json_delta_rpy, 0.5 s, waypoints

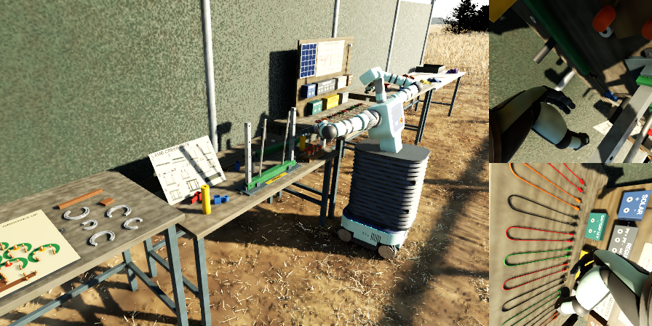R 352 -536 350, -3 -72 -69, 89 29 -35, 15, tips 14 20 90, 14 59 92, 6 36 62. L 487 427 196, 15 99 -7, -96 16 21, 46, tips 13 -10 104, 20 -68 105, 5 -69 105. Base. Camera -501 2184 883, 59 -70 -41, -77 -64 -2

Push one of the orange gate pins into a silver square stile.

{"right": {"position": {"x": -0.5, "y": -0.5, "z": -0.2}, "thumb": {"thumb_x": 0.0, "thumb_y": -0.1, "thumb_z": 0.0}, "index": {"index_x": 0.6, "index_y": 0.1, "index_z": -0.7}, "middle": {"middle_x": 0.0, "middle_y": 0.0, "middle_z": 0.1}}, "left": {"position": {"x": 3.3, "y": -62.6, "z": -17.0}, "rotation": {"roll": -28.9, "pitch": 5.3, "yaw": 2.4}, "thumb": {"thumb_x": 0.1, "thumb_y": 0.4, "thumb_z": 0.0}, "index": {"index_x": 0.1, "index_y": -0.2, "index_z": 0.0}, "middle": {"middle_x": 0.0, "middle_y": -0.2, "middle_z": 0.0}}, "base": {"forward": 0.0, "left": -0.1, "turn_left": 0.0}}
